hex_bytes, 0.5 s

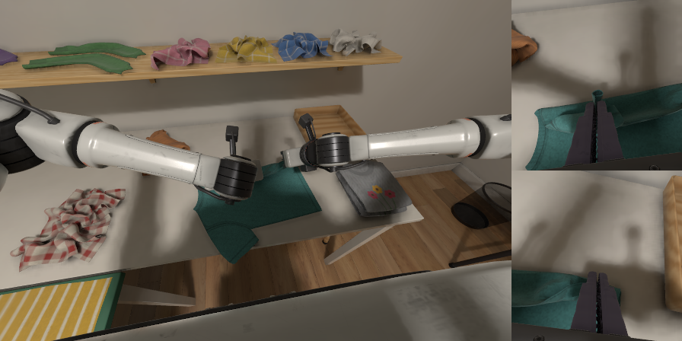R 115 443 419, -17 75 63, 97 0 25, 3. L -77 415 331, -17 75 64, 97 1 25, 3. Base. Head -9 51. Camera 1283, 0 78 63, 100 0 0

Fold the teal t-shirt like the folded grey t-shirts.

9448017F1800800800FE5A6E80480E7FC80C7FDFE6800800800800800
